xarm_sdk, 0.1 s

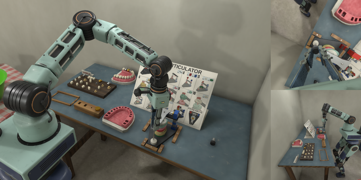R 341 -334 972, -1 1 -100, 72 70 0, 20. Base. Camera -273 -560 1586, 73 39 -56, 47 -88 1
arm.set_servo_cartesian([341.2, -333.6, 971.9, -180.0, -0.5, 134.0])
arm.set_gripper_position(123)
base.move(0.0, 0.0, 0.0)

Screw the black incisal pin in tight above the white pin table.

arm.set_servo_cartesian([341.0, -335.5, 972.8, -180.0, -0.5, 133.9])
arm.set_gripper_position(79)
